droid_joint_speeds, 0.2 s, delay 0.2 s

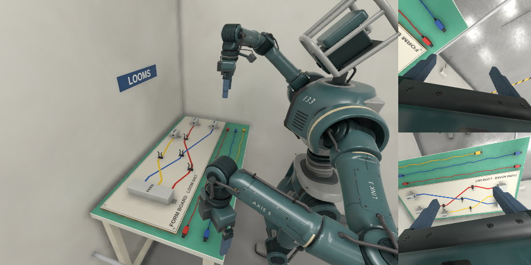R joints 130 11 -99 79 -51 97 -113, 417 -2 461, 0 0 -100, 0 100 0, 110. L joints 20 77 -15 111 75 -99 61, 381 444 193, 4 8 -100, -62 79 4, 110. Torso joints 497. Base. Camera 347 752 694, 21 -84 -51, -97 -25 1

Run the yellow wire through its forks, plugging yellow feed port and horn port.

[0.00, 0.00, 0.00, 0.00, 0.00, 0.00, 0.00, 0.00, 0.05, -0.24, -0.15, 0.04, -0.27, 0.04, 0.30, 0.00, 0.000, 0.000, 0.000, 0.00]
